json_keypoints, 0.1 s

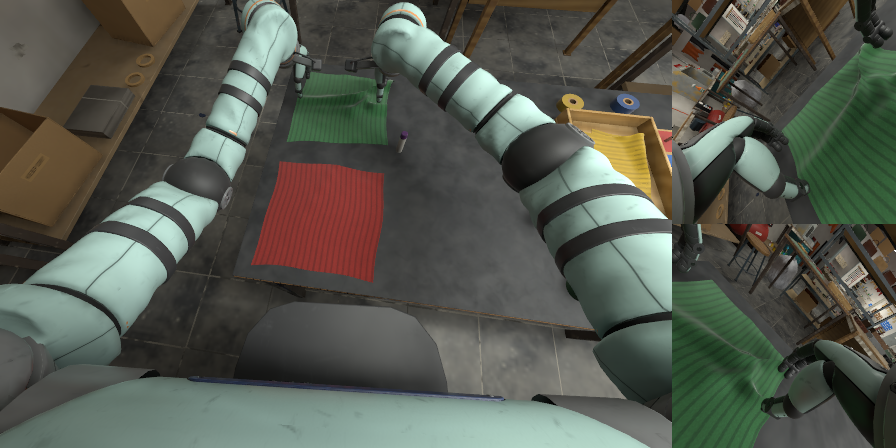R 714 -71 48, 0 0 -100, 99 -11 0, 39, tips 12 13 105, 18 65 105, 3 65 105. L 726 120 48, -1 0 -100, -99 10 1, 52, tips 12 -7 104, 18 -72 105, 3 -72 105. Base. Camera 190 4 494, 35 3 -94, 5 -100 -1
{"right": {"points": [714.0, -70.5, 168.4, 684.6, -67.6, 48.4, 743.2, -74.0, 48.4], "thumb": [12.4, 13.4, 104.8], "index": [17.8, 64.9, 104.9], "middle": [3.5, 65.0, 104.9]}, "left": {"points": [726.8, 120.0, 168.3, 690.2, 124.1, 48.5, 762.0, 116.9, 48.0], "thumb": [12.4, -7.0, 104.2], "index": [18.2, -71.8, 105.0], "middle": [3.2, -71.8, 104.9]}, "base": [0.0, 0.0, 0.000]}

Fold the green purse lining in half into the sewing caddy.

{"right": {"points": [714.6, -69.4, 155.6, 685.6, -66.6, 35.5, 744.5, -73.9, 35.7], "thumb": [12.4, 13.0, 104.0], "index": [17.8, 65.1, 104.9], "middle": [3.5, 65.2, 104.9]}, "left": {"points": [731.4, 115.8, 154.8, 695.6, 120.3, 34.7, 767.9, 112.6, 34.9], "thumb": [12.5, -7.1, 104.2], "index": [18.2, -71.6, 105.0], "middle": [3.2, -71.6, 104.9]}, "base": [0.0, 0.0, 0.001]}
